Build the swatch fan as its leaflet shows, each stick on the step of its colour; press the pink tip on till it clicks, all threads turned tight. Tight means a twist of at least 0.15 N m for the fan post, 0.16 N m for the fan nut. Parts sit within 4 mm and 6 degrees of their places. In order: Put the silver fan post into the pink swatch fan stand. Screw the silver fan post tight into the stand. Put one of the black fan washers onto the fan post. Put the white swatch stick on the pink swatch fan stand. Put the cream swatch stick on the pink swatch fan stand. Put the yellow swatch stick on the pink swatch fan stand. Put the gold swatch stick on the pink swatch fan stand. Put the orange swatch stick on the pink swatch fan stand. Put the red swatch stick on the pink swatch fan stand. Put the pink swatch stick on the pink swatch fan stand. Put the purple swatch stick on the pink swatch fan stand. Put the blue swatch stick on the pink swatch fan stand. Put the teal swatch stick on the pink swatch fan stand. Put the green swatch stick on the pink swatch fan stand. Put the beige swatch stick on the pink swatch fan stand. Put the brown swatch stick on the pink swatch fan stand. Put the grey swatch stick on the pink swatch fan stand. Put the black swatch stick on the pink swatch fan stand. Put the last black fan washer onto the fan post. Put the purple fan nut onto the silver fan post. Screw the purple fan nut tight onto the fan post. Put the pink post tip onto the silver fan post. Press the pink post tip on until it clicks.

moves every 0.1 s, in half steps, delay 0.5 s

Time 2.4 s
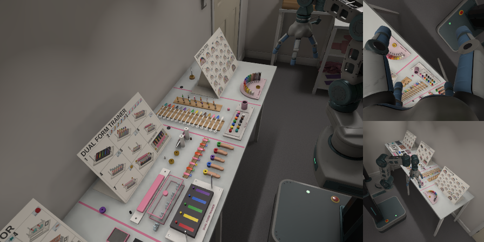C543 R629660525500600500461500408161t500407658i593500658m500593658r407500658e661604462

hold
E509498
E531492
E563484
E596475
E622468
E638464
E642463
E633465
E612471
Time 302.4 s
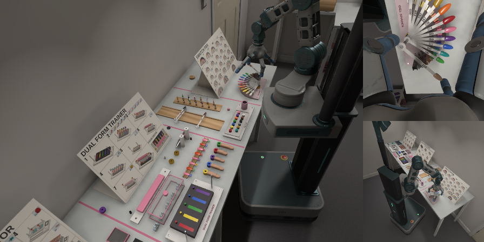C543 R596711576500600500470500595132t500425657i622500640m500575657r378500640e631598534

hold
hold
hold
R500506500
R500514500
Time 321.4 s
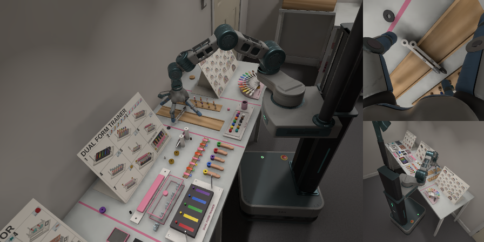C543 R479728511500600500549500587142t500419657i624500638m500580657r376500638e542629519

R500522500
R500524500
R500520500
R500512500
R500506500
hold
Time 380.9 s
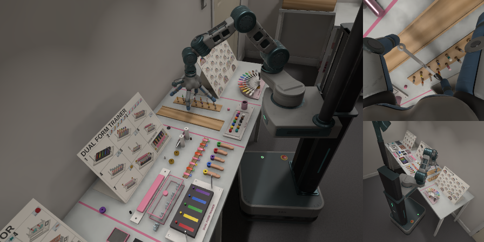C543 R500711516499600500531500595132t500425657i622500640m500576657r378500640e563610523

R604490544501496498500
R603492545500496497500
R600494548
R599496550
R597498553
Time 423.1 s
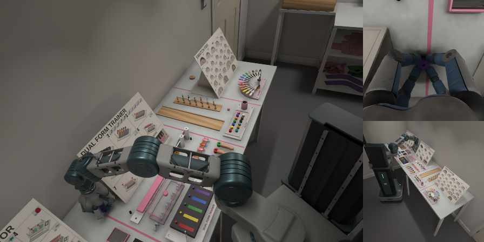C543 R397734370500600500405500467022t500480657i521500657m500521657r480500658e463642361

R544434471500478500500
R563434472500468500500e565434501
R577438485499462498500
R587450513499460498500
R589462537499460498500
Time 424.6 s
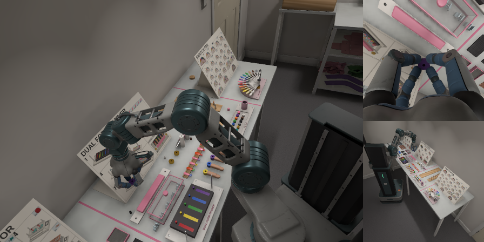C543 R437704388500600500444500417022t500480657i521500657m500521657r480500658e503609373

R564496588502472499500
R566498587500472500500
R564498586500474500500
R563498582500476500500
R555498572502478499500e530514531
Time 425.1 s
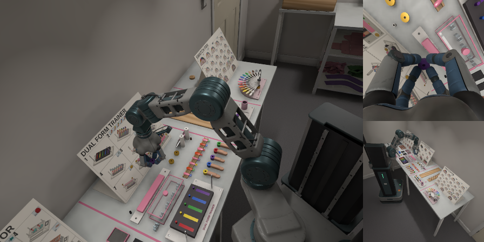C543 R454703409500600500464500407022t500480657i521500657m500521657r480500658e513608382

R547498564502480499500
R539498551500484500500
R529500537500488500500
R520500526502492499500
R511498516502496499500
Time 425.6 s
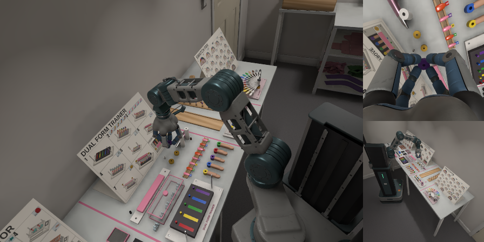C543 R472703434500600500490500400022t500480657i521500657m500521657r480500658e524610393

R504498507
R501500502
R499500498500498500500
R499500498
hold
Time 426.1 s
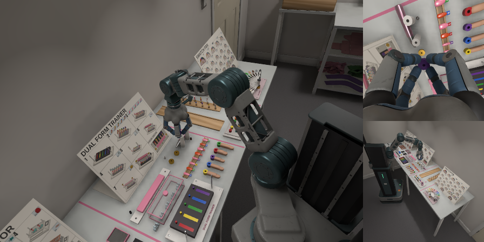C543 R480702445500600500503500400022t500480657i521500657m500521657r480500658e528612397

hold
B497500503
B490500510
B479500521
B467499532
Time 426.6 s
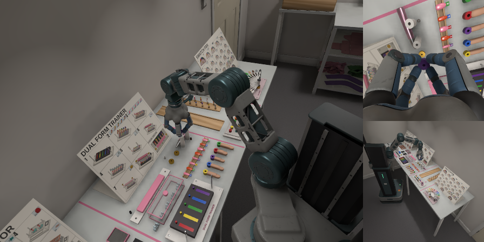C543 R481702446500600500504500400022t500480657i521500657m500521657r480500658e528612397

R500500500 B457498542
B449498549
B443497554
B439497559
R500500500 B437496562
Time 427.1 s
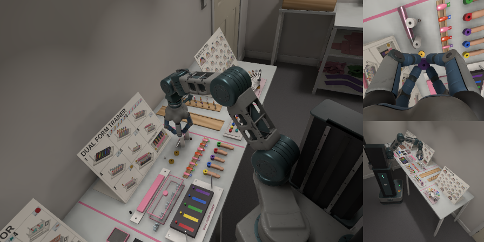C543 R481702446500600500508500400022t500480657i521500657m500521657r480500658e529612399

B436496561
Rt500505498i487501494r513501494 B438496559
Ri487501494r513501494 B442497554
Ri487501494r513501494 B448497549
Ri487501494r513501494 B456498542
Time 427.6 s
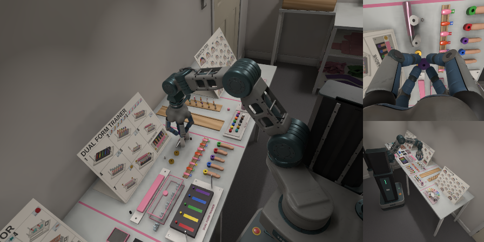C543 R482702445500600500528500404022t500480657i521500657m500521657r480500658e539612408

Ri487501494m501488495r513501494 B465499533
R500500500i487501494r513501494 B475499523
Ri487501494m501488495r513501494 B486499514
R500500500i487501494m501488495r513501494 B495499502
Ri487501494r513501494 B496500491
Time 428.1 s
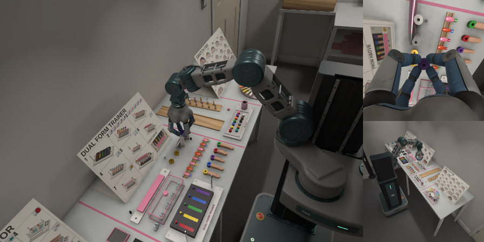C543 R484702444500600500549500413022t500480657i521500657m500521657r480500658e548612421

Ri487501494r513501494 B490500480
Ri487501494r513501494 B483500468
R503500505i487501494r513501494 B477500455
Ri487501494r513501494 B472501444
Ri487501494r513501494 B468502435
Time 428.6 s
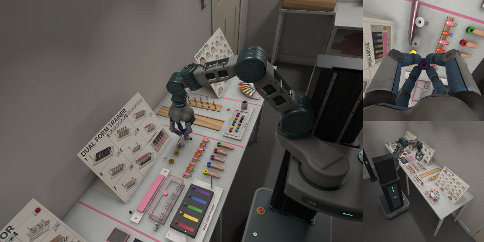C543 R485702446500600500553500415022t500480657i521500657m500521657r480500658e550612427

R504498502i487501494r513501494 B465502428
R502498502i487501494r513501494 B462503425
Ri487501494r513501494 B460503421
R502500502500502500500i487501494r513501494 B459503420
Ri487501494r513501494 B460503422
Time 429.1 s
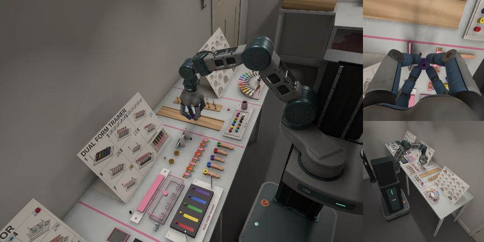C543 R504703481500600500538500407022t500480657i521500657m500521657r480500658e565612451

Ri487501494r513501494 B461503424
Ri487501494r513501494 B463503428
R499500498i487501494r513501494 B466503434
Ri487501494r513501494 B470503442
R497498497i487501494r513501494 B474502453
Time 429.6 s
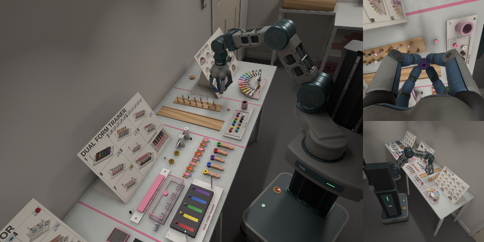C543 R546702529500600500509500400022t500480657i521500657m500521657r480500658e596612482

Ri487501494m501488494r513501493 B479502464
R496500497i487501494m501488494r513501493 B485501474
Ri487501494m501488495r513501494 B492501485
R495500498500498500500i487501494m501488495r513501494
Ri487501494m501488495r513501494
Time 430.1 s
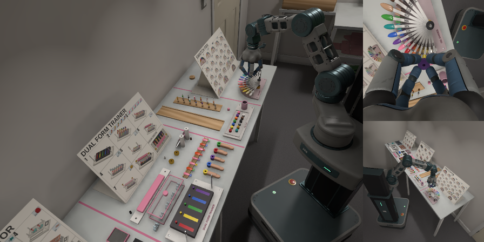C543 R587702556500600500486500401022t500480657i521500657m500521657r480500658e622612499

Ri487501494m501488495r513501494
Ri487501494m501488495r513501494
Ri487501494m501488495r513501494
Ri487501494m501488495r513501494
Ri487501494m501488494r513501494
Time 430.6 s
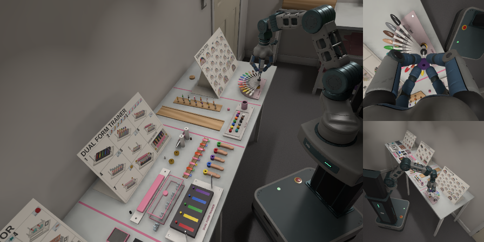C543 R600702562500600500480500402022t500480657i521500657m500521657r480500657e635612504

Ri487501494m501488494r513501494
Ri487501494m501488494r513501494
Ri487501494m501488495r513501494
Ri487501494m501488495r513501494
R500504500i487501494m501488495r513501494
R500508500i487501494m501488494r513501494
R503510501i487501494m501488494r513501494
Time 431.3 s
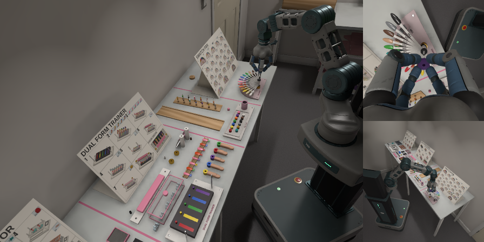C543 R600702562500600500480500402022t500480657i521500657m500521657r480500657e634612504

R503510501i487501494m501488494r513501494
R503512501i487501494m501488495r513501494
R500512500i487501494m501488495r513501494
R500510500i487501494m501488495r513501494
R500510500i487501494m501488494r513501494
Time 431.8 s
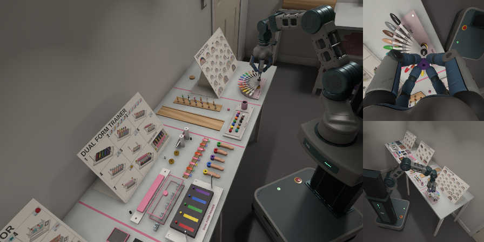C543 R600704562500600500480500402022t500480657i521500657m500521657r480500657e634612504

R500510500i487501494m501488494r513501494
R500510500i487501494m501488494r513501494
R500512500
R500512500
R500512500
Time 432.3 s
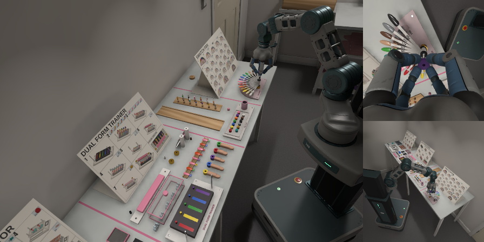C543 R601707562500600500480500402022t500480657i521500657m500521657r480500657e634613505

R499510498
R499510498
R500510500
R500512500
R500512500
